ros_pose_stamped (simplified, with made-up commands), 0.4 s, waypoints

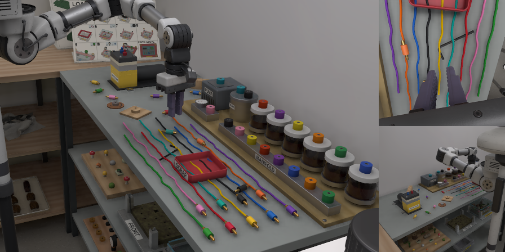R 581 -341 121, 0 -1 -100, -99 -13 0, 16. Base. Camera -174 -1436 680, 54 73 -41, 82 -58 5
pose: {position: {x: 0.5814, y: -0.3409, z: 0.1208}, orientation: {x: 0.752, y: -0.659, z: 0.001, w: 0.003}}
gripper: {position: 0.0163}
base: {forward: 0.0000, left: 0.0000, turn_left: 0.000}

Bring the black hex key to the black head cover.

pose: {position: {x: 0.5813, y: -0.3429, z: 0.0483}, orientation: {x: 0.814, y: -0.580, z: -0.018, w: -0.014}}
